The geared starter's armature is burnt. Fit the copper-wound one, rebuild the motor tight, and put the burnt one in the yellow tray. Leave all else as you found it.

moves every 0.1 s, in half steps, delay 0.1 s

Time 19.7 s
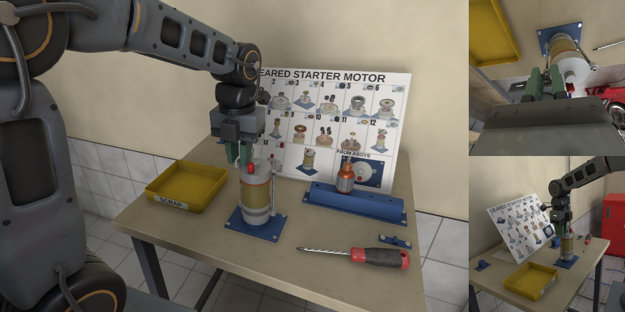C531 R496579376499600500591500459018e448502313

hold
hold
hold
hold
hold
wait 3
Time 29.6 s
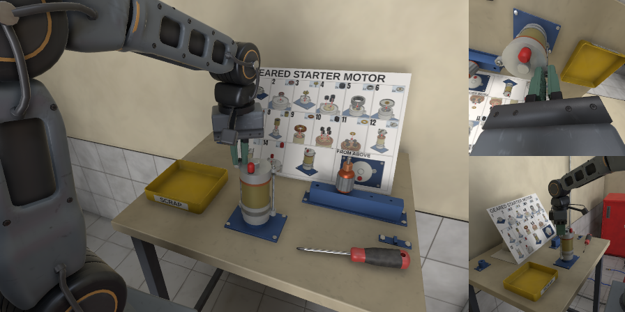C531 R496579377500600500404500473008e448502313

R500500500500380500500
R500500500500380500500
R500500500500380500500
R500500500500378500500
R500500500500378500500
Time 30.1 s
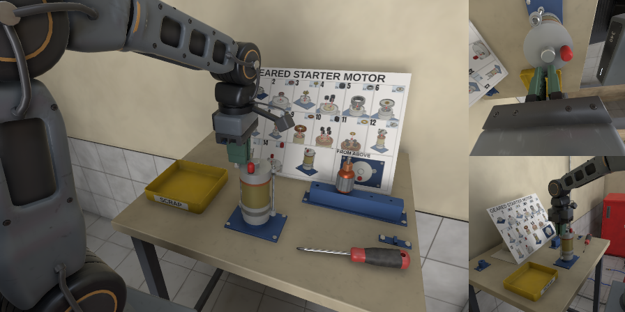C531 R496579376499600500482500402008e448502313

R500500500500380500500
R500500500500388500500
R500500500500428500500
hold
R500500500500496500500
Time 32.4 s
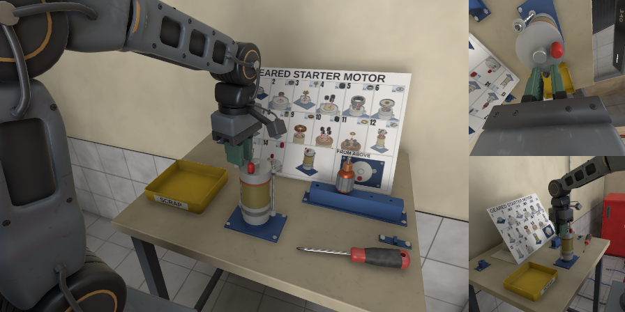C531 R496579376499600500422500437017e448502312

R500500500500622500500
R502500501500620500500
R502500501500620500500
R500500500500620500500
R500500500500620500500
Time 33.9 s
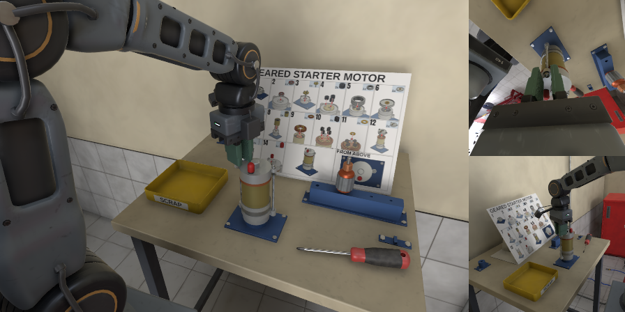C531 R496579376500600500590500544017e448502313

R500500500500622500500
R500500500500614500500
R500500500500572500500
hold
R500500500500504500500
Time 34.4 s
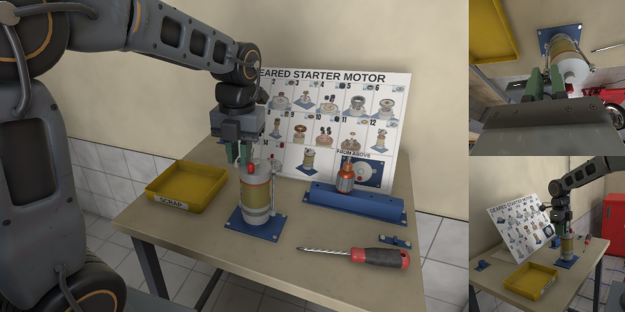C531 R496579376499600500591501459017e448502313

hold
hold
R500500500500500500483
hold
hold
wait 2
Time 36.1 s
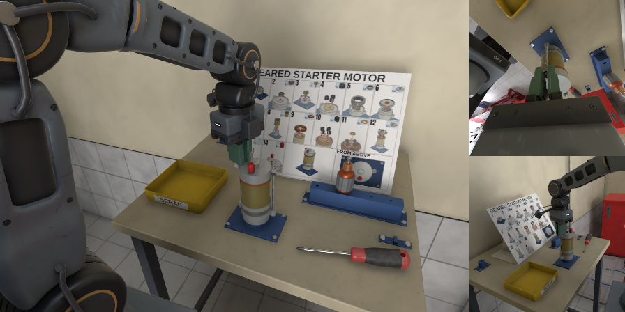C531 R496579376500600500559500581008e448502312

R500500500500378500500
R500500500500378500500
R500500500500380500500
R500500500499380502500
R500500500499378502500
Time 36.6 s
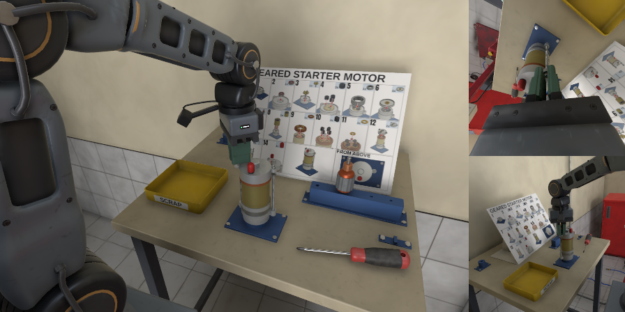C531 R496579376500600500453500588008e448502313

R500500500500378500500
R500500500500380500500
R500500500500380500500
R500500500500378500500
R500500500500378500500
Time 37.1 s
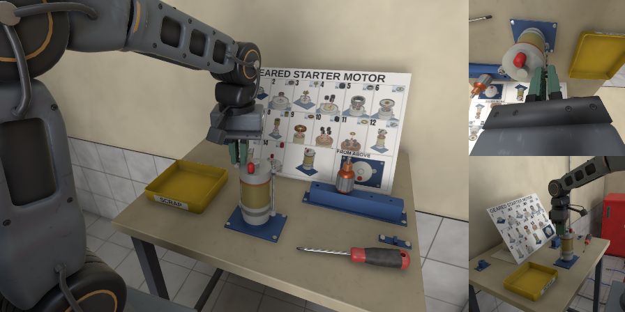C531 R496579376500600500400500496008e448502313

R500500500500378500500
R500500500500380500500
R500500500500380500500
R500500500500380500500
R500500500500378500500
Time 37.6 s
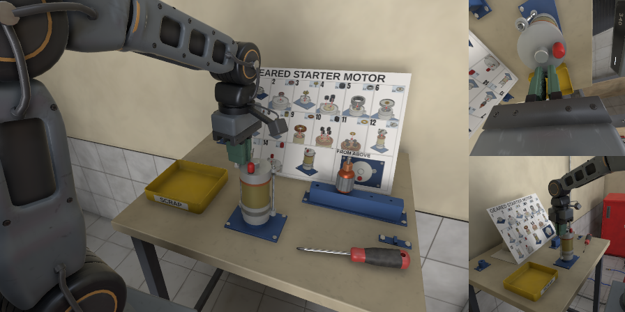C531 R496579376500600500460500408008e448502312

R500500500500378500500
R500500500500380500500
R500500500500388500500
R500500500500428500500
hold
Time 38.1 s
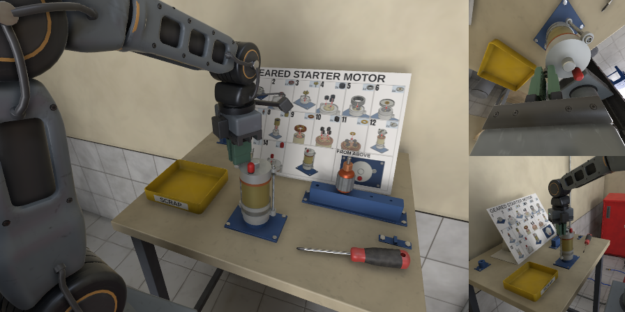C531 R496579376500600500560500420008e448502312

hold
R500500500500500500500
hold
R500500500500500500510
hold
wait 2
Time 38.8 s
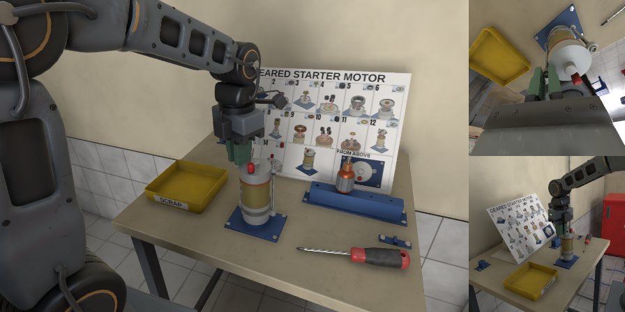C531 R496579376500600500564500423018e448502312

R500500500500508500500
R500500500500550500500
R500500500500594500500
R500500500500616500500
R500500500500620500500
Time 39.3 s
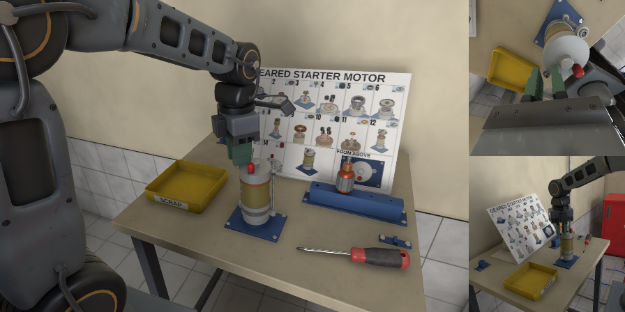C531 R496579376500600500512500401018e448502312

R500500500500620500500
R500500500500622500500
R500500500500622500500
R500500500500620500500
R500500500500620500500
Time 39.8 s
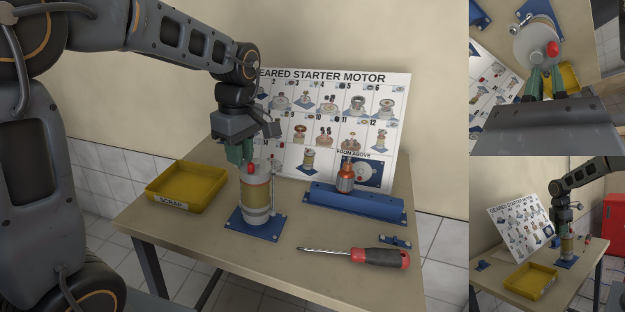C531 R496579376500600500416500446018e448502312

R500500500500622500500
R500500500500622500500
R500500500500620500500
R500500500500620500500
R500500500500620500500
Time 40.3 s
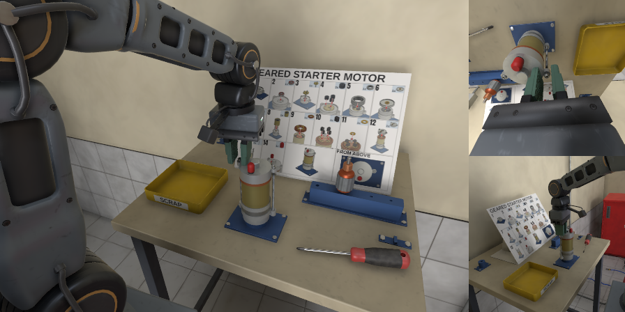C531 R496579376500600500415500553018e448502312

R500500500500620500500
R500500500500622500500
R500500500500622500500
R500500500500620500500
R500500500500620500500
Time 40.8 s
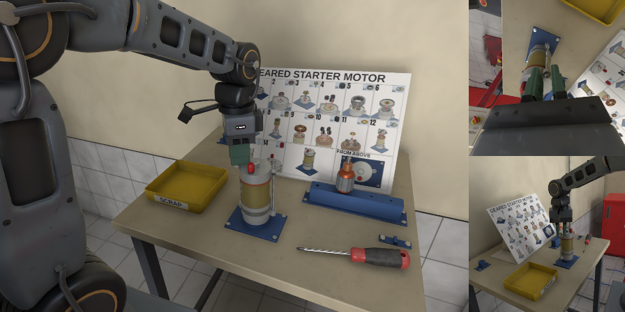C531 R496579376500600500510500599018e448502313

R500500500500622500500
R500500500500620500500
R500500500501620498500
R500500500501622498500
R500498500500622500500
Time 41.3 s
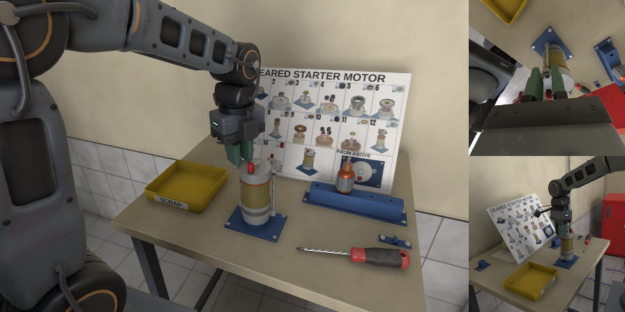C531 R496579376500600500594500534018e448502312

R500498500500620500500
R500500500500612500500
R500500500500572500500
hold
R500500500500504500500
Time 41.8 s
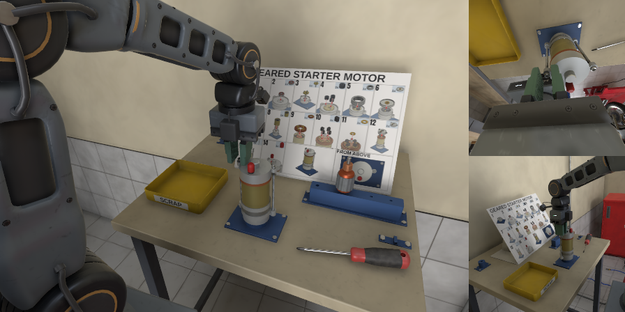C531 R496578376500600500591500459018e448502312

hold
hold
R500500500500500500482
hold
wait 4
R500500500500492500500
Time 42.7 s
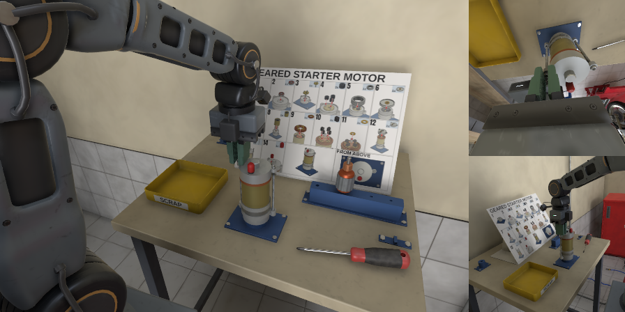C531 R496579376500600500591500459008e448502312

R500500500500452500500
R500500500500410500500
R499500502500388500500
R499500502500384500500
R499500502500384500500
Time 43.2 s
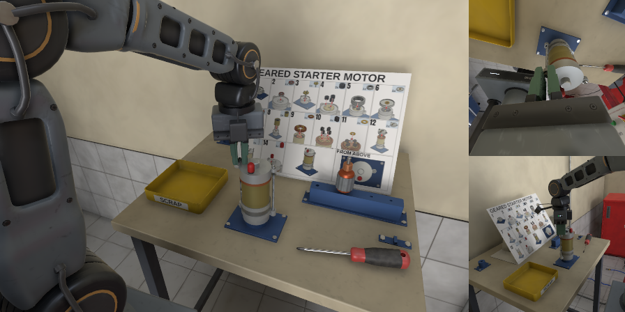C531 R496579376500600500597500524008e448502312

R499500502500386500500
R499500502500386500500
R500500500499384502500
R500500500499384502500
R498500499500386500500
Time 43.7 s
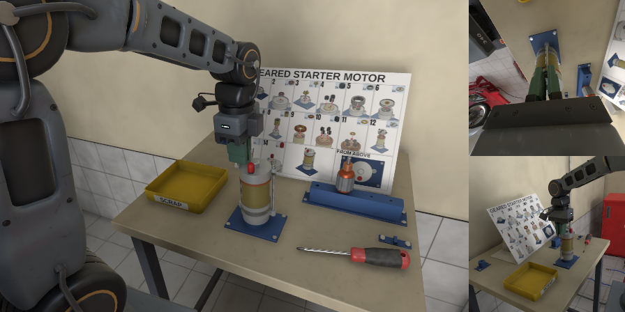C531 R496579376500600500526500597008e448502313

R498500499500386500500
R498500499500384500500
R498500499499384502500
R498500499499386502500
R498500499500384500500
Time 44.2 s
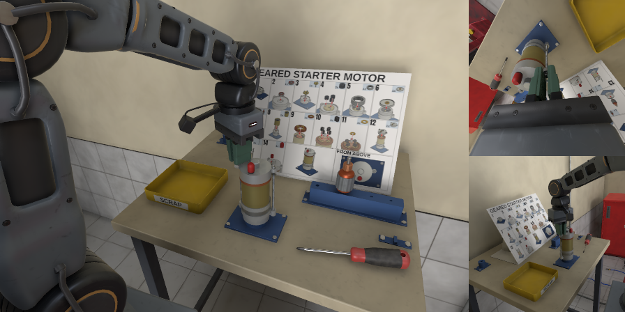C531 R496578377500600500428500569008e448502312

R498500499500384500500
R498500499500386500500
R498500499500386500500
R500500500498384499500
R500500500498384499500
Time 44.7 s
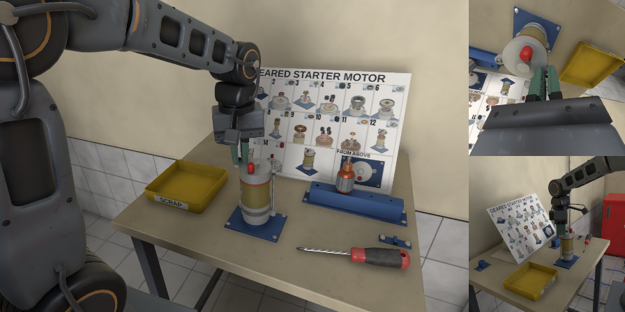C531 R496578377500600501404500471008e448502312

R500500500500384500500
R500500500500386500500
R500500500500386500500
R500500500500392500500
R500496500500432500500
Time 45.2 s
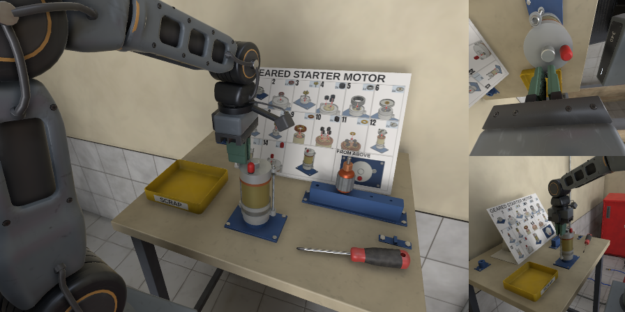C531 R496578377500600500480500402008e448502312

R500494500500476500500
R500496500500496500500
hold
hold
R501478498
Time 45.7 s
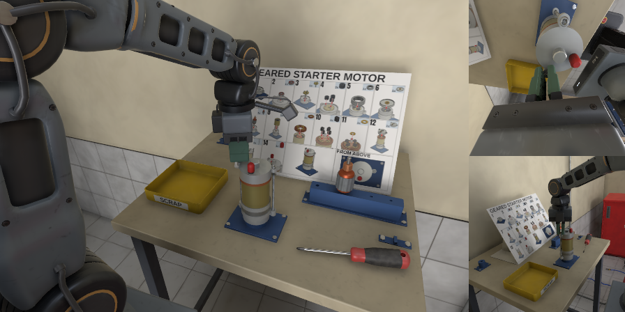C531 R496578377500600500500500400008e447502312

R501452498
R500424500
R500406500
R500394500
R504396500
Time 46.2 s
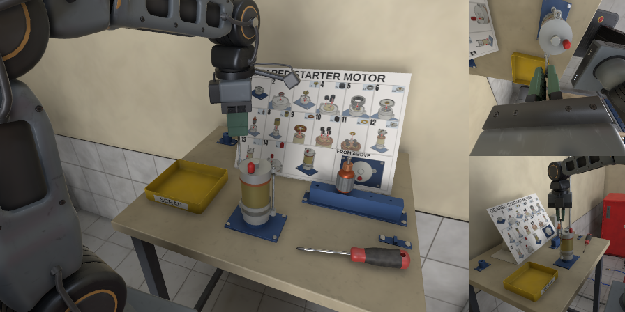C531 R496557376500600500500500400008e445501309

R530420506499508502500
R559454514499516502500
R583498520500522500500
R595530523500526500500
R601546523500528500500
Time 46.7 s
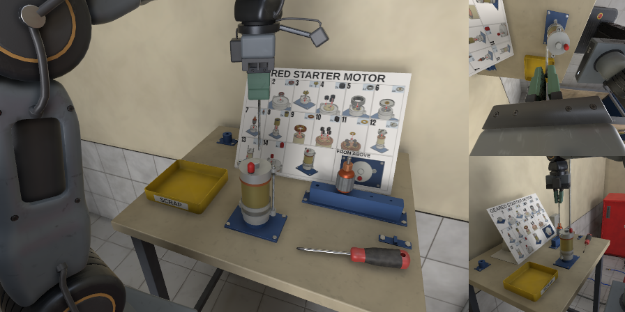C531 R512548380499600500485500401008e455504318

R603550524499528497500
R599550522499526497500
R595554523501526498500
R581568519501522498500
R564580514500518500500
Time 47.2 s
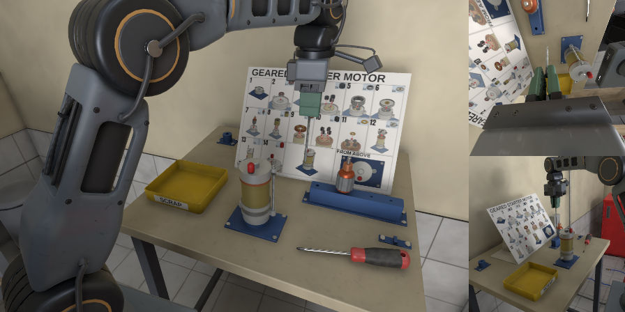C531 R537562386499600500462500407008e473513331

R537574509
R516558504501504498500
R502532501
hold
hold
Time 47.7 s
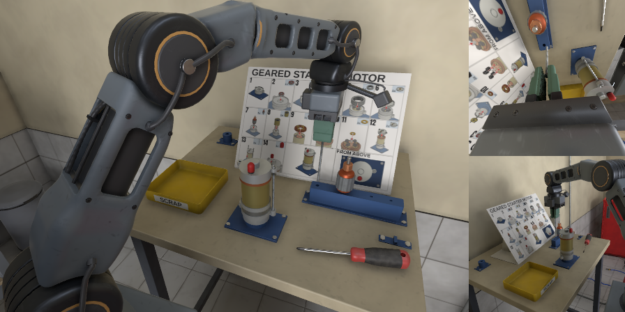C531 R542574387500600500458500409008e477517333

hold
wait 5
R502506505
R504510510
R504514510
R502514505
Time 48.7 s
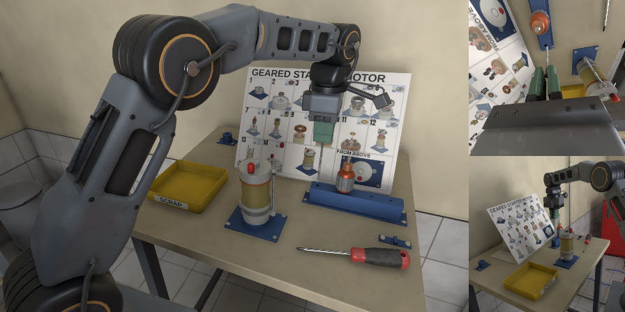C531 R543576389500600500458500409008e478518334

R501514503
R501514503
R500514500
R500512500
R500506500
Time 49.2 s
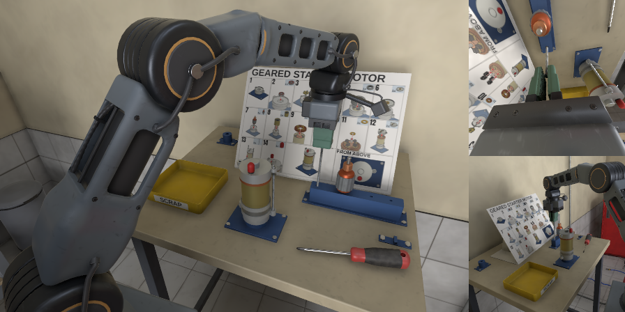C531 R543580389500600500458500409008e478518335

hold
hold
R500516500
R500534500
R500540500
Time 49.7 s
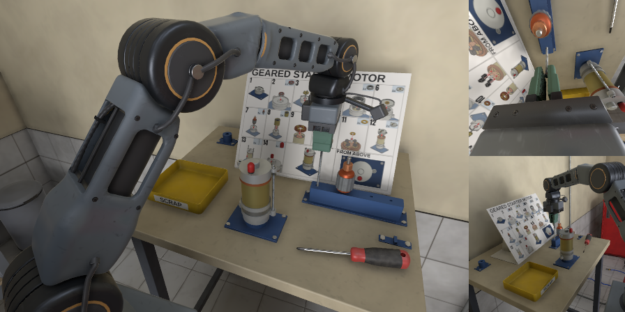C531 R543584389500600500458500409008e479519335

R500532500
R500522500
R500516500
R500508500
hold
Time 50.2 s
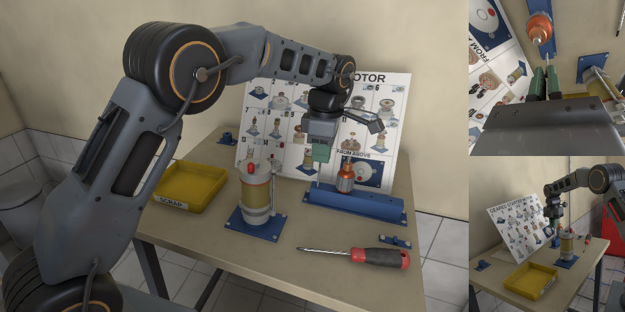C531 R543589389500600500458500409008e480519336

hold
R500508500499500502510
hold
hold
R500502500
R500484500
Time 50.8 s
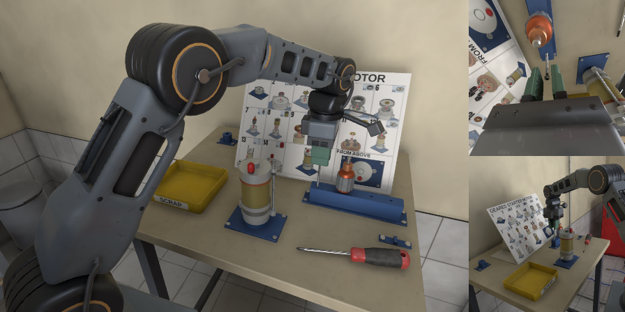C531 R543590389499600500458500409018e480520336

R500464500500502500500
R493452495500518500500
R483448489500544500500
R475458483500570500500
R468476478500590500500
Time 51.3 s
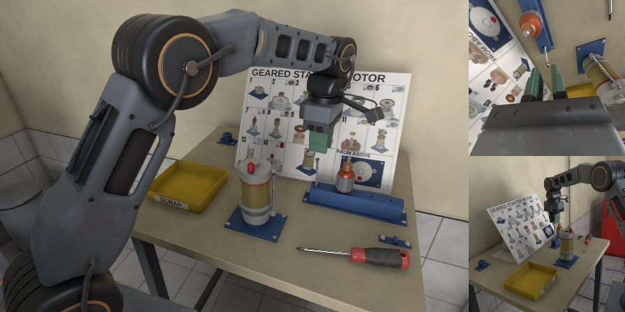C531 R540579387500600500433500426018e476516333

R466490477500602500500
R464492476500604500500
R464492476500604500500
R464492476500604500500
R464492476500604500500
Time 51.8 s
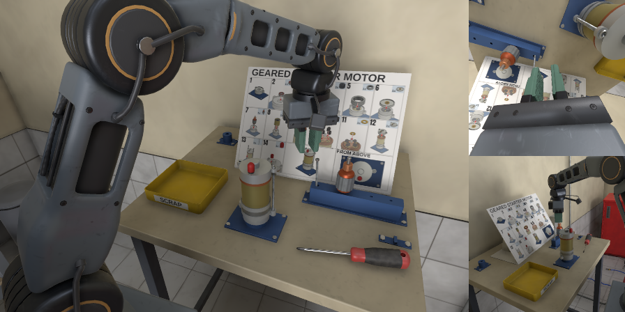C531 R530576380500600501401500512018e467509326

R464492476499604502500
R465490474499604502500
R464492476500604500500
R464492476500604500500
R464492476500606500500
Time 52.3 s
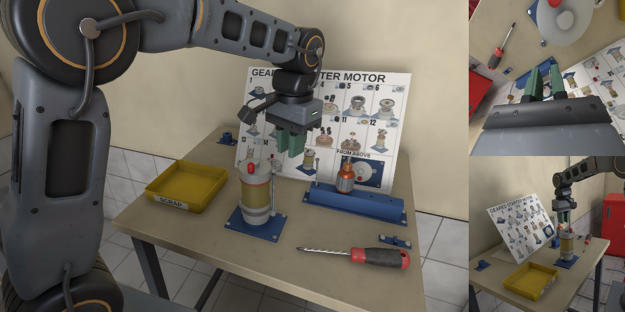C531 R521574374500600501453499588018e459505319

R468492478499598502500
R472492479499586502500
R477494484500568500500
R483496489500548500500
R492498494500528500500
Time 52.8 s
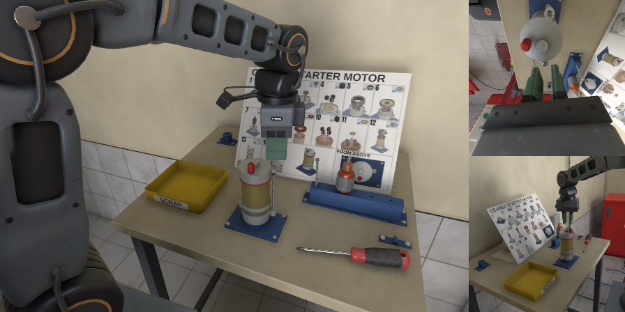C531 R513572369500600500523500597018e452502314

hold
hold
R500500500
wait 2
R500516500
R500532500
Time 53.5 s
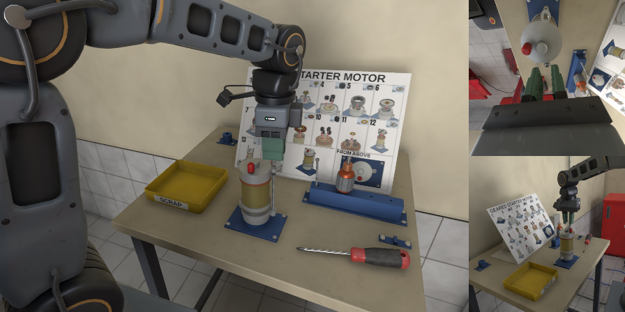C531 R513572369500600501527500596018e452502313

R500538500
R500532500
R500518500
R500506500
hold
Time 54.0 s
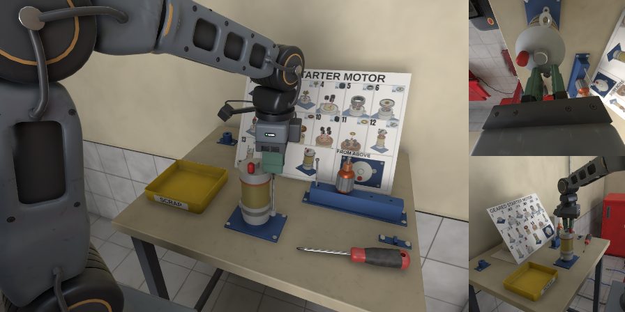C531 R513579369500600500527500596018e453503315

hold
R500500500500500500482
R500498500
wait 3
R500500500500492500500
R500500500500452500500
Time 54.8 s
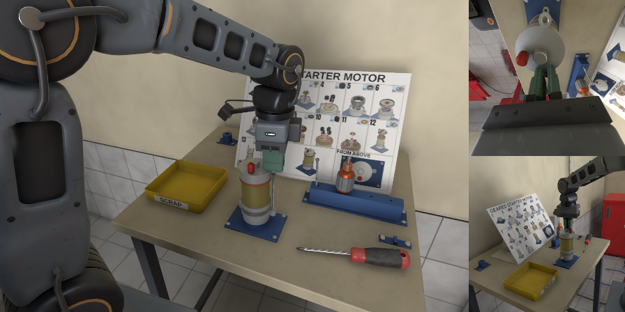C531 R513579369500600501525500597008e453503315

R500500500499408502500
R500500500500386500500
R500500500500382500500
R500500500500382500500
R500500500500384500500
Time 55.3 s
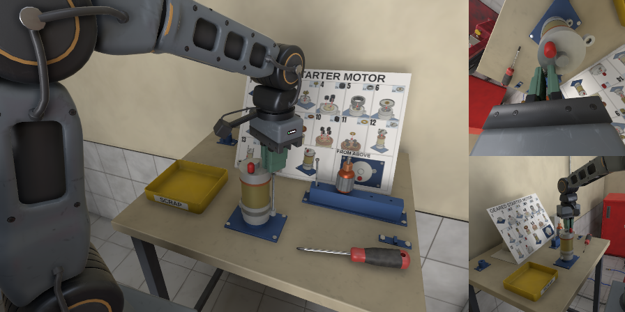C531 R513579369499600500434499575008e453503315

R500500500500384500500
R500500500500382500500
R500500500500382500500
R500500500500382500500
R500500500500382500500
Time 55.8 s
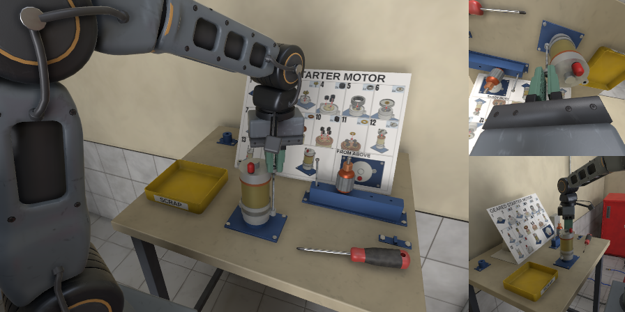C531 R513579369500600500403500476008e453503315

R500500500500382500500
R500500500500384500500
R498500499500384500500
R498500499500382500500
R498500499500382500500
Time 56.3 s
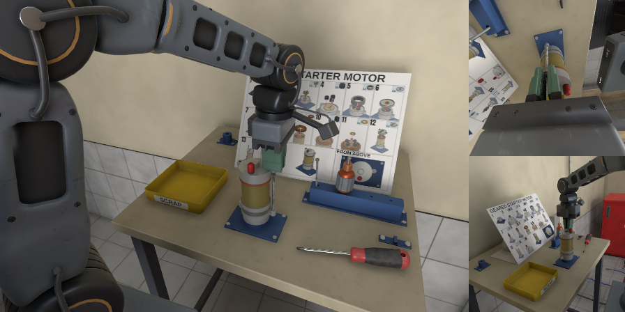C531 R513579369500600500476500403008e453503315

R498500499499382502500
R498500499499390502500
R498500499500430500500
R498500499500474500500
hold
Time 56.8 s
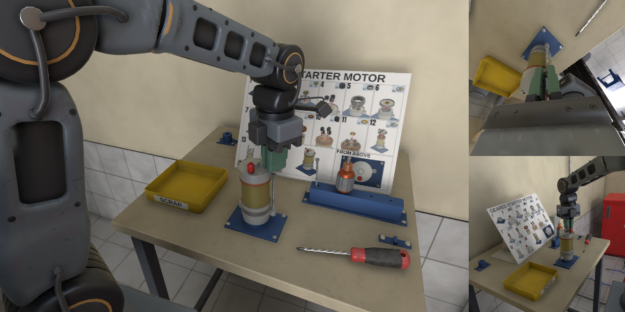C531 R513579369500600500549500413008e453503315

hold
R498500499500502500510
hold
hold
hold
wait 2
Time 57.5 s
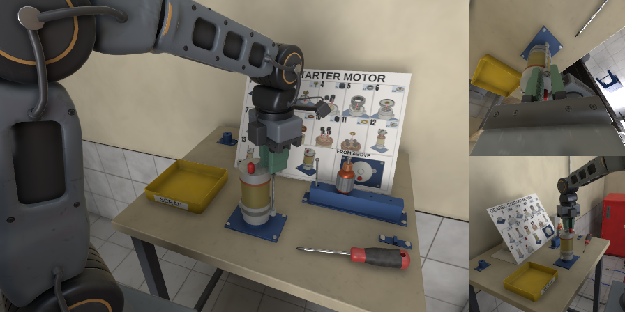C531 R513579369500600500549500413018e453503315

R500500500499508502500
R500500500500550500500
R502500501500594500500
R500498500500616500500
R500500500500620500500
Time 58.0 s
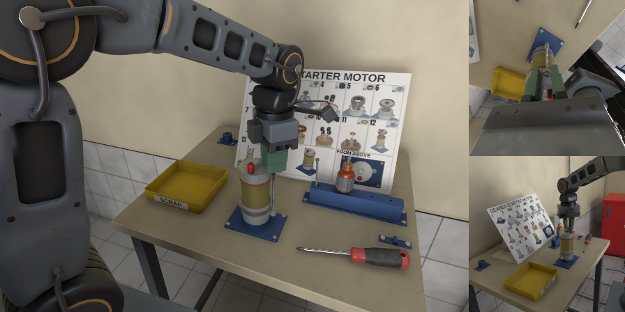C531 R513579369499600500504500400018e453503315

R500500500500620500500
R500500500500622500500
R500500500498622499500
R500500500498620499500
R500500500500620500500
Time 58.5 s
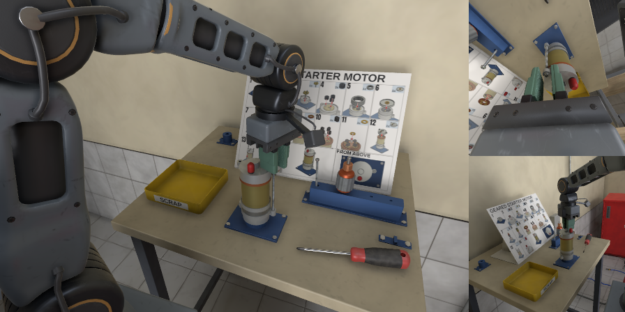C531 R513579369500600500412499453018e453503315

R500500500500622500500
R500500500500622500500
R500500500500620500500
R500500500500620500500
R500500500500620500500
